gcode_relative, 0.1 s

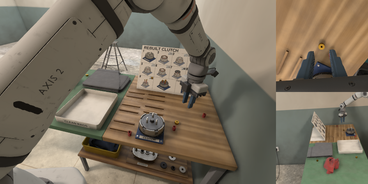R 424 -512 955, 0 0 -100, -96 -29 0, 28. Base. Camera -28 -242 1333, 82 -7 -57, -7 -100 3

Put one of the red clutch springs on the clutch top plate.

G91 G1 X6.1 Y-21.7 Z-1.9 A0.1 B0.1 C0.7 S27.9
